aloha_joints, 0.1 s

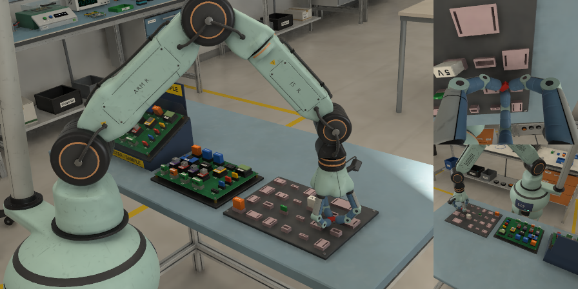R joints 42 38 99 8 38 78, 373 -349 18, 0 0 -100, -57 -82 0, 15, tips 0 -17 132, 13 7 132, -13 7 133. Torso joints 286. Base. Camera -528 -937 740, 62 66 -43, 69 -72 -9
[0.725, 0.668, 1.719, 0.131, 0.665, 1.358, 0.11, 0.000, -0.017, 0.132, 0.013, 0.007, 0.132, -0.013, 0.007, 0.133, 0.286, 0.000, 0.000, 0.000]

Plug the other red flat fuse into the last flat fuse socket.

[0.725, 0.661, 1.718, 0.130, 0.675, 1.360, 0.00, 0.000, -0.015, 0.131, 0.009, 0.005, 0.130, -0.008, 0.005, 0.130, 0.286, 0.000, 0.000, 0.000]
